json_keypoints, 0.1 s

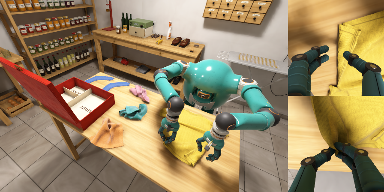R 676 -91 78, 11 1 -99, -13 99 0, 0, tips 0 -9 146, 12 4 146, -12 4 148. L 642 108 77, 4 -1 -100, -32 -95 -1, 31, tips 0 25 145, 12 -24 147, -12 -23 147. Base. Camera 1116 -7 714, -68 -37 -63, -51 86 5
{"right": {"points": [662.5, -92.0, 197.5, 677.5, -100.6, 78.3, 674.8, -80.7, 78.2], "thumb": [0.0, -9.2, 146.2], "index": [11.5, 4.0, 146.4], "middle": [-11.5, 4.1, 148.0]}, "left": {"points": [636.6, 109.0, 196.8, 633.8, 84.0, 76.7, 650.0, 132.5, 77.1], "thumb": [0.0, 24.7, 145.2], "index": [11.5, -23.7, 146.8], "middle": [-11.5, -23.4, 146.7]}, "base": [0.0, 0.0, 0.000]}

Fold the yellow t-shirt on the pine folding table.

{"right": {"points": [669.5, -107.8, 191.3, 685.8, -116.4, 72.3, 683.5, -96.5, 72.3], "thumb": [0.0, 20.4, 128.0], "index": [11.5, -16.9, 135.0], "middle": [-11.5, -20.5, 134.2]}, "left": {"points": [637.9, 93.3, 194.6, 637.8, 67.8, 74.6, 653.2, 116.8, 75.2], "thumb": [0.0, 24.8, 145.2], "index": [11.5, -24.1, 146.9], "middle": [-11.5, -24.4, 146.9]}}
